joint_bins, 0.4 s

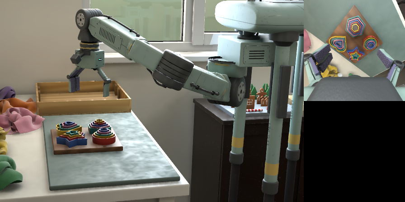R joints -46 107 69 100 -111 -107 75, 687 -52 174, 0 0 -100, -71 71 0, 120. Torso joints 618. Base. Camera 872 1527 547, -24 -94 -24, -97 24 2

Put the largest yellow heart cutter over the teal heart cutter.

done
